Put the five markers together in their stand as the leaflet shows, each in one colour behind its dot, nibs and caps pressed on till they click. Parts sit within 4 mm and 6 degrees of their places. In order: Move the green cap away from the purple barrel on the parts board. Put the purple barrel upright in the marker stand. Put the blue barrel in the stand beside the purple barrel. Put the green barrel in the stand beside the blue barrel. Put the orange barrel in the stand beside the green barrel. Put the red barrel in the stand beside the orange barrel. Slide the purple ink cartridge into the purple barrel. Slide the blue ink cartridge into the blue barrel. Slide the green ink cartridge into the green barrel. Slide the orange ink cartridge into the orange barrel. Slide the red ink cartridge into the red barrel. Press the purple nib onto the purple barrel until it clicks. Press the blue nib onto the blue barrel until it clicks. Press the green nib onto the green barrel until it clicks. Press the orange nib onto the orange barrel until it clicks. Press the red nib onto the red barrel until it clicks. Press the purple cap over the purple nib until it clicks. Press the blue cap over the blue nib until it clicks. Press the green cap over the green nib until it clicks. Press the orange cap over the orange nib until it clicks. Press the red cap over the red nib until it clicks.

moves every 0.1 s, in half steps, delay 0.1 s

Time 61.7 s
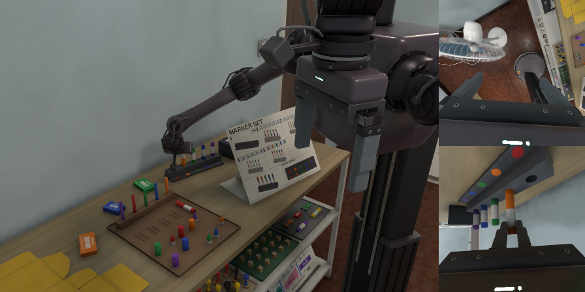C526 R462684614507557582400500509016e524597566 L534559358500600500467500594110e609493370

hold
hold
R504510499
R504520499
R503522500
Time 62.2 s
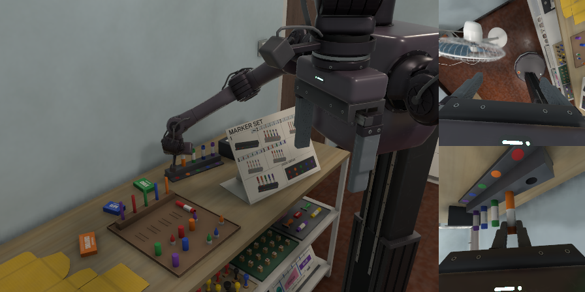C526 R463686614508557582400500509016e524598565 L534559358500600500467500594110e609493370

R503518500500498500514
R503508500
hold
hold
